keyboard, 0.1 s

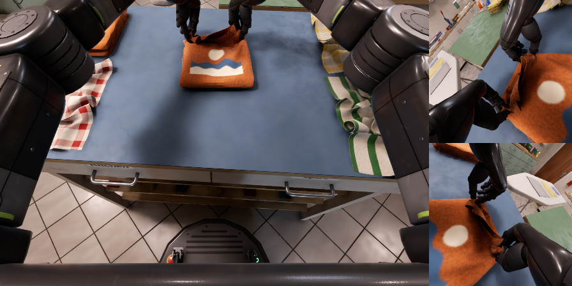R 79 398 586, 8 99 -11, -56 14 82, 1, tips 15 41 122, 21 57 124, 4 57 125, -12 54 122, -27 56 110. L -77 397 592, -7 99 -12, -52 -14 -84, 1, tips 15 -35 124, 21 -51 126, 5 -51 125, -13 -46 122, -28 -49 109. Base. Head 0 56. Camera 1297, 0 88 47, 100 0 0

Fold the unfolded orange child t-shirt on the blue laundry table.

R> f1 w1 x1 L> f1 x1
